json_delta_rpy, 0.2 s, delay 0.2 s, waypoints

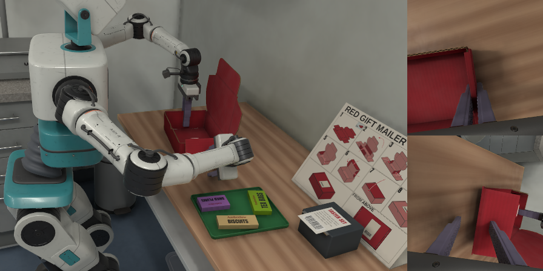R 456 -199 42, 1 79 -61, 0 61 79, 62. L 460 127 28, 1 0 -100, 1 100 0, 9. Base. Camera 14 -1312 748, 31 84 -45, 95 -29 10

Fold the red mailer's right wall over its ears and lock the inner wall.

{"right": {"position": {"x": -0.2, "y": 29.7, "z": 8.1}, "rotation": {"roll": 3.7, "pitch": 0.1, "yaw": 0.0}}, "left": {"position": {"x": -0.6, "y": -0.3, "z": -8.9}, "rotation": {"roll": -0.8, "pitch": 0.5, "yaw": 0.1}, "grip": 0.04}}
